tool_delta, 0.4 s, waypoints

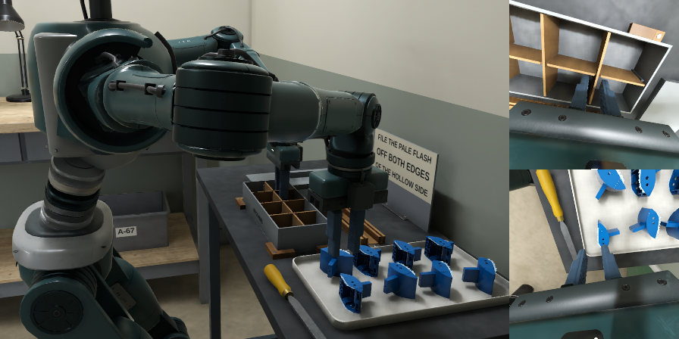R 141 337 682, 0 100 1, 93 0 36, 24. L 69 401 1096, 0 100 0, -26 0 97, 20. Base. Camera 451, 0 30 95, 100 -1 0

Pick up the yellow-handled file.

R547453542499526500500 L487529451500500463500 B500500500
